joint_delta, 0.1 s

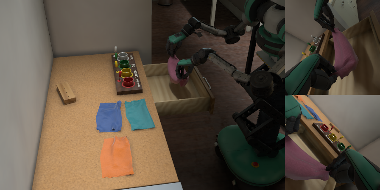R joints 20 34 -7 117 32 -70 5, 549 -236 876, 23 0 -97, 93 29 22, 0, tips 13 44 123, 26 48 125, 3 49 125, -13 47 121, -28 49 110. L joints 65 30 -70 102 46 -55 9, 528 -33 838, 20 1 -98, -55 83 -10, 0, tips 16 -42 122, 21 -56 125, 4 -53 125, -12 -49 121, -27 -51 109. Torso joints 222. Base. Camera 949 1468 1763, -11 -82 -56, -99 14 -1

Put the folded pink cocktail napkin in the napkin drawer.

R483506510517502507497500t505517493i494489495m501495497r500500500l500500500 L493526509559467478542500t502487495i500511496m501503499r500500500l500500500
